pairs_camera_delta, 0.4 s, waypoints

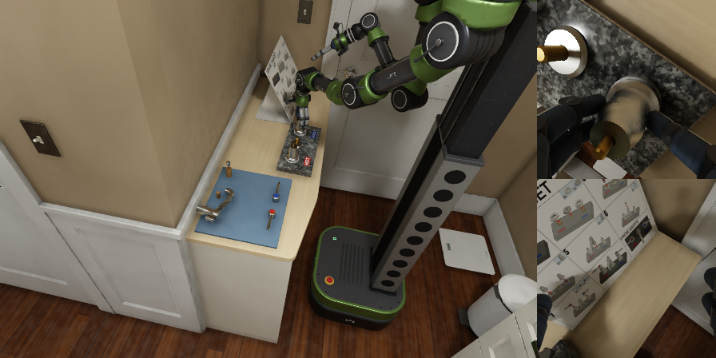R 268 -569 1514, -37 13 92, 85 -34 39, 126, tips 0 -75 146, 12 74 147, -12 74 147. L 150 -256 1533, 2 88 48, -23 -46 86, 33, tips 0 24 145, 12 -26 146, -12 -26 146. Base. Camera 988, 5 -70 -71

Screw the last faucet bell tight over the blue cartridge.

R: position x=+0 y=+0 z=+0 rotation rx=+0.1 ry=+0.0 rz=+0.0 index index_x=+0 index_y=+0 index_z=+0 middle middle_x=+0 middle_y=+0 middle_z=+0 | L: position x=+1 y=+0 z=+0 rotation rx=-1.5 ry=+21.6 rz=+22.0 grip=-15 thumb thumb_x=+0 thumb_y=-8 thumb_z=-2 index index_x=+0 index_y=+7 index_z=-2 middle middle_x=+0 middle_y=+7 middle_z=-1 | base forward=+0 left=+0 turn_left=+0.0
